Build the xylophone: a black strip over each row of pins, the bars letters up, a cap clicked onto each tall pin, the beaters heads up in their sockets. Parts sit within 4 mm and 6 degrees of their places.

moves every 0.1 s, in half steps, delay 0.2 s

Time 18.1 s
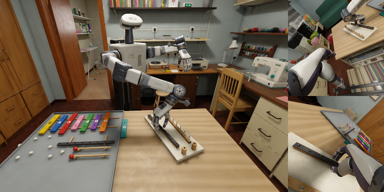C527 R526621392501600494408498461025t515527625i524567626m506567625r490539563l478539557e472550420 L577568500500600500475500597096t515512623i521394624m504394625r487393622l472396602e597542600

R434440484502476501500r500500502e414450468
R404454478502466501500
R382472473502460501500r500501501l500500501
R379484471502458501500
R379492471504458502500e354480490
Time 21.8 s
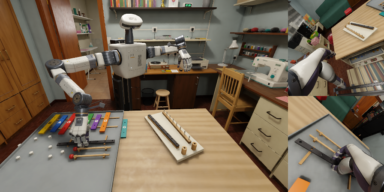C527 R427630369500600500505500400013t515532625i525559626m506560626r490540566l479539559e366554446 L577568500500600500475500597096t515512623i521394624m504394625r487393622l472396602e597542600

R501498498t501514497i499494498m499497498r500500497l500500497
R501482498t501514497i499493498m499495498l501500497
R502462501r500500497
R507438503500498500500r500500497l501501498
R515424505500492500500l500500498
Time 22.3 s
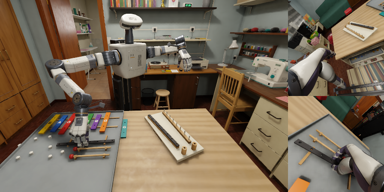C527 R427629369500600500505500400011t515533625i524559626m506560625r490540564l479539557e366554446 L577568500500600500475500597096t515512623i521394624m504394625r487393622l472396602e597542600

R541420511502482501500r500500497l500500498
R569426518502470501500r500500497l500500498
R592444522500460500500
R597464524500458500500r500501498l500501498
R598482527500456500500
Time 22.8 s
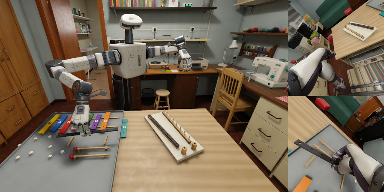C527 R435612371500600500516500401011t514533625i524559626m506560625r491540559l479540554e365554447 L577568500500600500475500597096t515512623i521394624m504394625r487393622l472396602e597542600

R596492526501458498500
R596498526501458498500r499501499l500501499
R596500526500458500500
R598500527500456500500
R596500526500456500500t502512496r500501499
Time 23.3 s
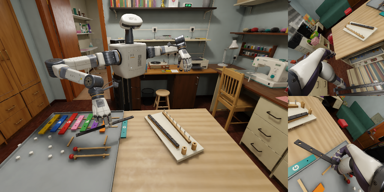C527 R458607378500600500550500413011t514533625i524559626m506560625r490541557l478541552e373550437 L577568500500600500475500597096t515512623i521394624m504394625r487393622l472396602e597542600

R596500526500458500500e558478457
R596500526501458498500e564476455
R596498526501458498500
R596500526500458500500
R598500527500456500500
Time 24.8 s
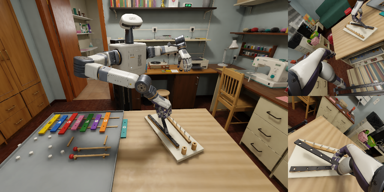C527 R532608397499600500600501509011t515533624i524559626m506560625r490542556l478542551e433544411 L577568500500600500475500597096t515512623i521394624m504394625r487393622l472396602e597542600

R565530518501472498500
R537536511501482498500
R516534503
R503522499498498499500
R500508500
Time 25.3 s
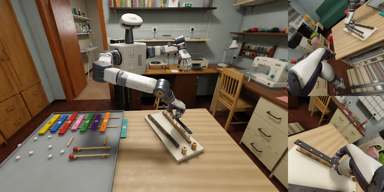C527 R548613402500600500595500532011t515533624i524559626m506560625r490542556l478542551e449550412 L577569500500600500475500597096t515512623i521394624m504394625r487393622l472396602e597541600

hold
hold
hold
R500500500502500501500
R499502497505502503500
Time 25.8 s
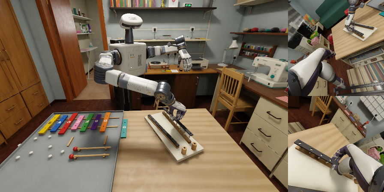C527 R548616402500600499595500532011t515533624i524559626m506560625r490542556l478542551e449552413 L577568500500600500475500597096t515512623i521394624m504394625r487393622l472396602e597541600

R501504498507502503500
R501508498
R500512500
R498512499
R500512500
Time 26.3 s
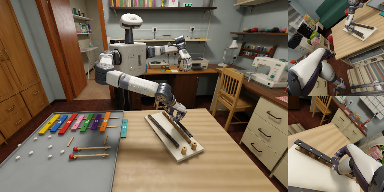C527 R548617401498600503595501532011t515533624i524559626m506560625r490542556l478542551e451553413 L577568500500600500475500597096t515512623i521394624m504394625r487393622l472396602e597541600

R500512500
R500512500
R500512500
R500512500t501511497i498492497m500494497r500501499
R500512500
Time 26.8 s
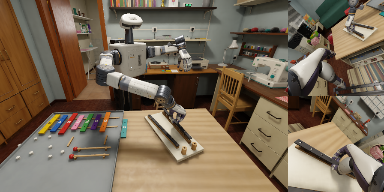C527 R548620401498600503595501532011t515533624i524559626m506560625r490542556l478542551e451554413 L577568500500600500475500597096t515512623i521394624m504394625r487393622l472396602e597541600

R500512500
R500512500
R500512500
R500510500
R500508500
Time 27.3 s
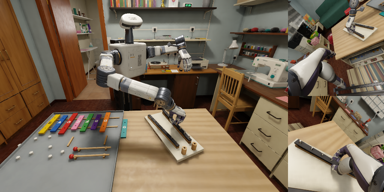C527 R548623401498600503595501532011t515532625i524558625m506559625r490543556l478542551e451556413 L577568500500600500475500597096t515512623i521394624m504394625r487393622l472396602e597541600

hold
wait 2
Rt501506498i499497499m500498499
Rt500501500i500500501m500499500
Rt500498500i500502500m500502500
Rt500496500i500504500m500504500
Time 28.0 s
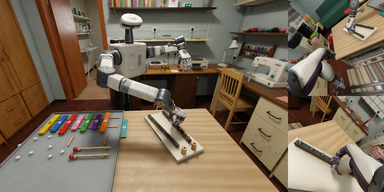C527 R548625401498600503595501532012t514532625i524558625m506559625r490543556l478542551e452557413 L577568500500600500475500597096t515512623i521394624m504394625r487393622l472396602e597541600

Rt500494500i500508499m500507500r500499502l500499501
Rt501496500r500498506l501497503
Ri500504500r500498506l501498505
Rm500501500r500497504l500499503
R500494500t500501499r500500504l500500502
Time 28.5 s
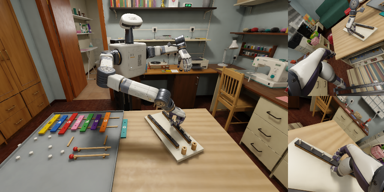C527 R548625401498600503595501532025t514526625i524566625m506566625r490541558l478540552e452557413 L577568500500600500475500597096t515512623i521394624m504394625r487393622l472396602e597541600

R500482500t500501500l500500502
R500466500r500501503
R500452500r500500502l500500502e493472497
R500446500l500500502e497466496
R500446500
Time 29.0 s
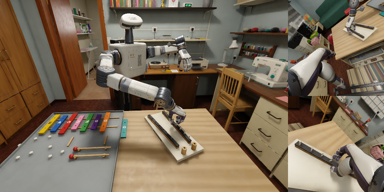C527 R548620401498600503595501532025t515527625i524567625m506567625r490540565l478539557e451554413 L577568500500600500475500597096t515512623i521394624m504394625r487393622l472396602e597541600

R500452500l501500502
R500464500
R500478500
hold
hold
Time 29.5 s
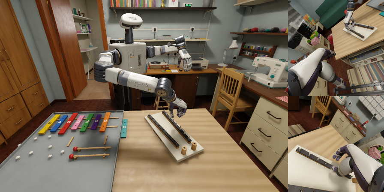C527 R548609401498600503595501532025t515527625i524567625m506567625r490540566l479539560e450549413 L577568500500600500475500597096t515512623i521394624m504394625r487393622l472396602e597541600

hold
R500496500 L500494500
R500482500e500480500 L500482500e500484500
R500464500e500462500 L500464500e500466500
R499452502e500450500 L500454500e500454500
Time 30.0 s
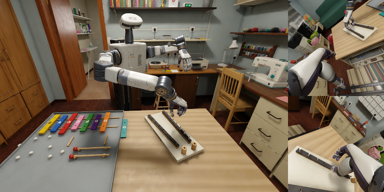C527 R548608401498600503595501532025t515527625i524567625m506567625r490540566l479539560e450549412 L577568500500600500475500597096t515512623i521394624m504394625r487393622l472396602e597541600

R499456502e500454500 L499456502e500454500
R500466500e500464500 L500466500e500464500
hold
hold
hold
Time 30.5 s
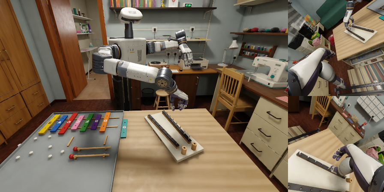C527 R548598401498600503595501532025t515527625i524567625m506567625r490540566l479539560e450538412 L577558500500600500475500597096t515512623i521394624m504394625r487393622l472396602e597531600

hold
hold
B501501500
B507508501
B516519503
B523528504
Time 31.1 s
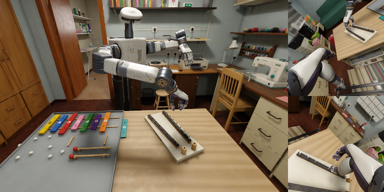C527 R548598401498600503595501532025t515527625i524567625m506567625r490540566l479539560e451538413 L577558500500600500475500597096t515512623i521394624m504394625r487393622l472396602e598531600

B523528504
B517519503
hold
hold
hold
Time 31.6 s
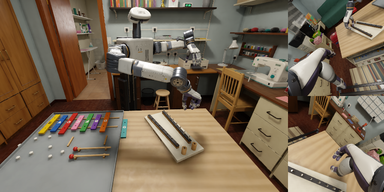C527 R567599404497600503594502533025t515527625i524567625m506567625r490540566l479539560e467538413 L595559503499600500473500596096t515512623i521394624m504394625r487393622l472396602e612531602

hold
hold
hold
hold
hold
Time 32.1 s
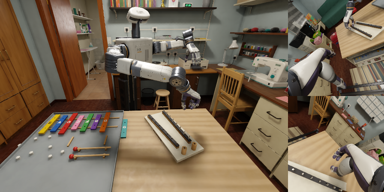C527 R565598403498600503594501533025t515527625i524567625m506567625r490540566l479539560e466538413 L593558502500600500473500596096t515512623i521394624m504394625r487393622l472396602e611531602

hold
hold
hold
R484502501t500493500i500506500m500506500
R461502503500502500500
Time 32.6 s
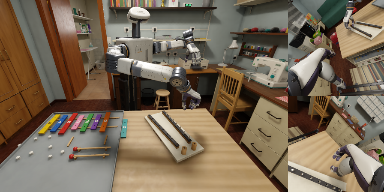C527 R564598403498600503594501533025t515527625i524567625m506567625r490540566l479539560e466538413 L592558502500600500473500596096t515512623i521394624m504394625r487393622l472396602e611531602

R434502504500504500500
R417502507500506500500
R396504508500508500500
R385506509500508500500e378490504
R375508511500508500500e374490513
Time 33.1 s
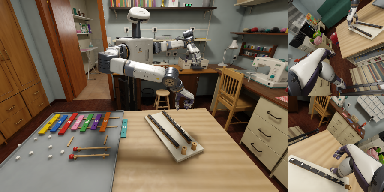C527 R551599404498600503595501530037t515520625i524573625m506573625r490540566l479539560e449537412 L592558502500600500473500596096t515512623i521394624m504394625r487393622l472396602e611531602

R375508511500508500500
R373508510500508500500
R375506511500508500500
R375506511500508500500
R375506511500508500500
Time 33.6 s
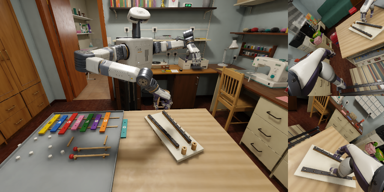C527 R521601407499600502597500523038t515520625i524573625m506573625r490540566l479539560e418537418 L592558502500600500473500596096t515512623i521394624m504394625r487393622l472396602e611531602

R373508510500508500500
R375508511500506500500
R376506509500506500500
R376506509499508502500
R373508510499508502500e418510598
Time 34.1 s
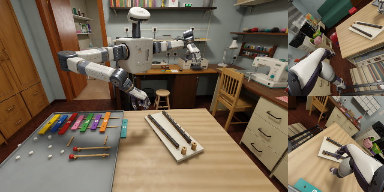C527 R493602409500600501599500517038t515520625i524573625m506573625r490540566l479539560e396539431 L592558502500600500473500596096t515512623i521394624m504394625r487393622l472396602e611531602

R375512511500508500500e426514600
R378518510500508500500e437516599
R379528511502508501500
R387544508500508500500
R401558508500506500500
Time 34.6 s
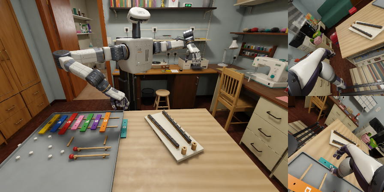C527 R463605412500600500599500510038t515520625i524573625m506573625r490540566l479539560e376541455 L592558502500600500473500596096t515512623i521394624m504394625r487393622l472396602e611531602

R427568505499504502500
R454570504
R479558501e501508498
R494544499e504512491
R501524498
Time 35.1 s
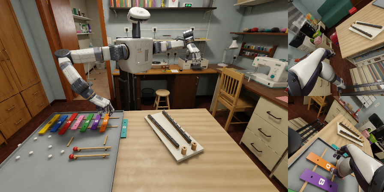C527 R441620414500600500600500506038t515520625i524573625m506573625r490540566l479539560e370543468 L592558502500600500473500596096t515512623i521394624m504394625r487393622l472396602e611531602

hold
hold
hold
R500510500
R498518499500502500500
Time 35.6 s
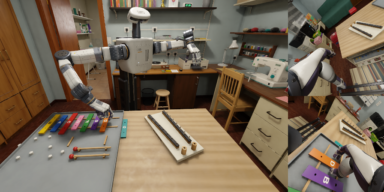C527 R441624414500600500600500506038t515520625i524573625m506573625r490540566l479539560e370544467 L592558502500600500473500596096t515512623i521394624m504394625r487393622l472396602e611531602

R499524497
R501522498t500507500i500495500m500495500
R502516501m500490500
R500510500t500507500i500495500m500496500
R500504500t500503500i500495500m500499500
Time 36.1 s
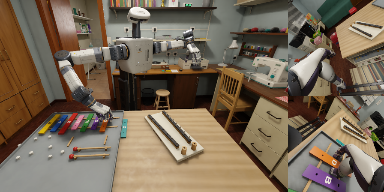C527 R441629414500600500600500505029t515525625i524569626m506568625r490540566l479539560e371544465 L592558502500600500473500596096t515512623i521394624m504394625r487393622l472396602e611531602

Rt500504499i500499500m500499500
Rt500508498i499497499m500495499r500500499l500500498
Rt501512497i499495498m500493498r500500497
Rt501512497l501500497
R500492500t501513497i500494499m500493498r500500497
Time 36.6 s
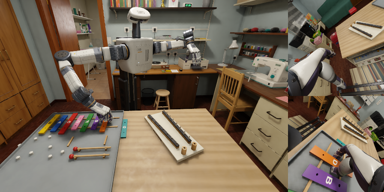C527 R441629414500600500600500505026t515526625i523567625m506567625r490540565l479539558e371545465 L592558502500600500473500596096t515512623i521394624m504394625r487393622l472396602e611531602

R500474500r500500497l501500497
R502452501500498500500
R506432501500496500500r500500497l500500498
R520422501500488500500r500500497l500500498
R539422501500476500500
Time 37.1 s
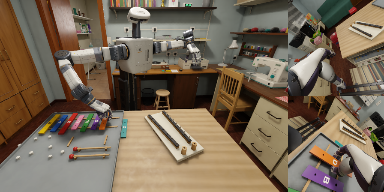C527 R441621414500600500600500506025t515526625i524567626m507567626r491540560l479539555e370543468 L592558502500600500473500596096t515512623i521394624m504394625r487393622l472396602e611531602

R555434502502466501500r499501498l500501498
R563456503502460501500
R565474502500458500500
R565488502500458500500r500501499l500501499
R564494504500458500500
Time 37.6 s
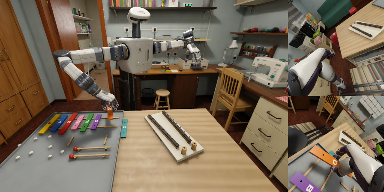C527 R453608414500600500594500533025t515526625i524567626m507567626r490541558l479540552e374542457 L592558502500600500473500596096t515512623i521394624m504394625r487393622l472396602e611531602

R564498504500458500500
R565500502500458500500r500501499l500501499
R565500502502458501500
R564500504500460500500
R564500504500458500500
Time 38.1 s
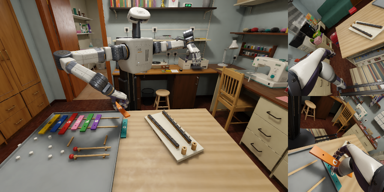C527 R468607415500600500579500561025t515526625i524567626m507567626r490542556l478542551e384540443 L592558502500600500473500596096t515512623i521394624m504394625r487393622l472396602e611531602

R564500504500458500500
R564500504500458500500
R564500504500460500500e581488446 Le500502500
R565500502500460500500e586486450
R565498502500458500500
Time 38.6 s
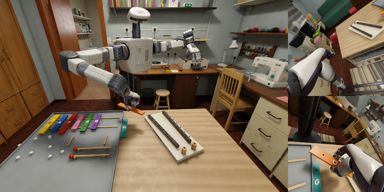C527 R485607416499600500550500587025t515526625i524567626m507567626r490542556l478542551e405538424 L592558502500600500473500596096t515512623i521394624m504394625r487393622l472396602e611531602

R564500504500458500500
R564500504498458499500
R564500504498460499500t502512497m499493497r499501500
R564500504500460500500
R564498504500458500500
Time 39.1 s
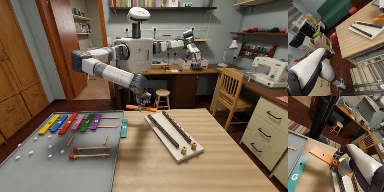C527 R499607417500600499520501598025t515526625i524567626m507567626r490542556l478542551e423537416 L592558502500600500473500596096t515512623i521394624m504394625r487393622l472396602e611531602

R564500504500458500500e600496486
R564502504498458499500
R565506502497460501500
R563512503499460502500
R556518503500464500500
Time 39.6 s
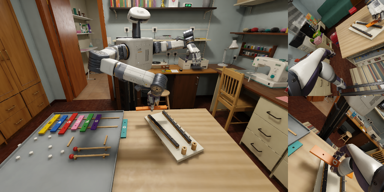C527 R515607417500600499485501599025t516526625i524567626m506566625r489543556l478542551e446536412 L592558502500600500473500596096t515512623i521394624m504394625r487393622l472396602e611531602

R547526503500470500500
R534532503498478499500
R517534501498488499500e535512506
R506528501
hold
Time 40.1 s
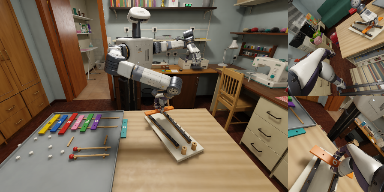C527 R527613418500600499460501592025t516526625i524567626m506566625r489543556l478542551e465540413 L592558502500600500473500596096t515512623i521394624m504394625r487393622l472396602e611531602

R500504500500500500500
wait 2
R500500500500498500500t500513497m500494498
R500500500501496503500
R502502501501492503500
R501506503
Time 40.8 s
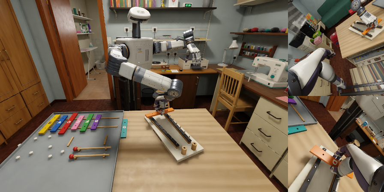C527 R527616418500600498459501591025t516526625i524567626m506566625r489543556l478542551e468541414 L592558502500600500473500596096t515512623i521394624m504394625r487393622l472396602e611531602

R501510503
R500510500
R500510500
R500510500
R500512500
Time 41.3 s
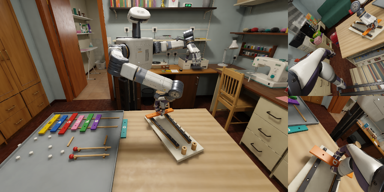C527 R527617418499600499456500590025t516526625i524567626m506567625r489543556l478542551e469542414 L592558502500600500473500596096t515512623i521394624m504394625r487393622l472396602e611531602

R500512500
R500512500
R500510500
R500510500
R500510500
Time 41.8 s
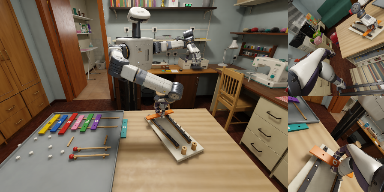C527 R527620418499600499456501590025t516526625i524567626m506567625r489543556l478542551e469544414 L592558502500600500473500596096t515512623i521394624m504394625r487393622l472396602e611531602

R500510500
R500506500
hold
hold
Rt500509498i499496499m500496499
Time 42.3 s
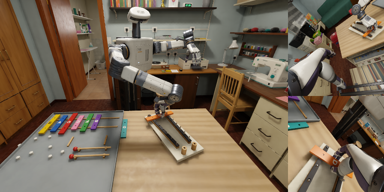C527 R527622418499600499456500590025t516526625i524567626m506567625r489543556l478542551e470545414 L592558502500600500473500596096t515512623i521394624m504394625r487393622l472396602e611531602

Rt500503500i500499500m500498500
Rt500499500i500501500m500501500
Rt500497500i500503500m500503500
R500502500t500496500i500505500m500505500
hold
Ri500502500r500498502l500499501
Rr500499504l501498505
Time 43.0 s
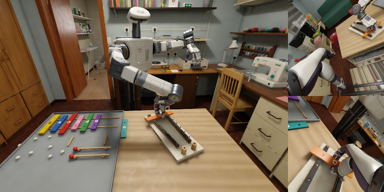C527 R527623418499600499456501590033t516522625i524571626m507571626r489543556l478542551e470545414 L592558502500600500473500596096t515512623i521394624m504394625r487393622l472396602e611531602

R500496500r501497505l500499504
R500482500r500499506l501498504
R496464498l501498503e495476496
R483446499500506500500r500501503l501499503
R463438498500512500500t499499500i500501500m500501500r500500502
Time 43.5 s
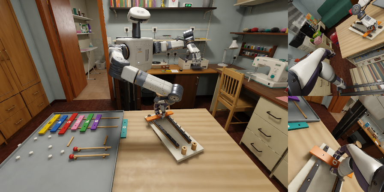C527 R527622418499600499456501590036t516521625i524572626m507572626r490540562l478540555e470545414 L592558502500600500473500596096t515512623i521394624m504394625r487393622l472396602e611531602

R430444498500524500500r500500502l500500502
R401460495500534500500
R384478493502542501500l500500501e359482499
R380486491502544501500e355488511
R382494492502544501500e358492523
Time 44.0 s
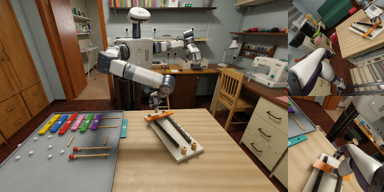C527 R515609418499600498469501595037t515520625i524573626m507573626r490540566l479539559e452538412 L592558502500600500473500596096t515512623i521394624m504394625r487393622l472396602e611531602

R381498494500542500500
R381500494500542500500
R381498494500542500500
R380500491502542501500
R382500492502542501500
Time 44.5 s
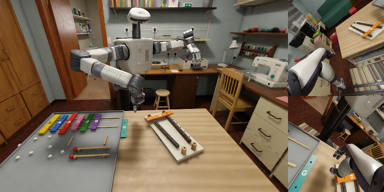C527 R486607416499600499505501600038t515520625i524573626m507573626r490540566l478539559e417537418 L592558502500600500473500596096t515512623i521394624m504394625r487393622l472396602e611532602

R379500493500542500500
R381500494500544500500
R381500494500542500500
R382502492500542500500
R382502492500542500500
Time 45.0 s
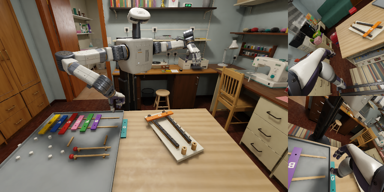C527 R457607415499600500541500591038t515520625i524573626m507573626r490540566l478539559e388541438 L592558502500600500473500596096t515512623i521394624m504394625r487393622l472396602e611532602

R380500491500544500500
R381500494500542500500e453510588
R379500493500542500500e463516582
R381500494500542500500
R382500492501542503500
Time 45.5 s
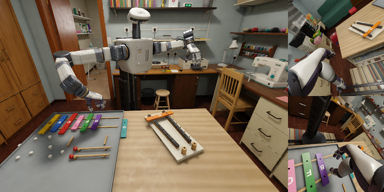C527 R425607413500600500573500568038t515520625i524573626m507573626r490540566l478539559e371544464 L592558502500600500473500596096t515512623i521394624m504394625r487393622l472396602e611532602

R382502492499542502500
R382504492499542502500
R379508493500542500500
R382514492500542500500
R388530493500540500500
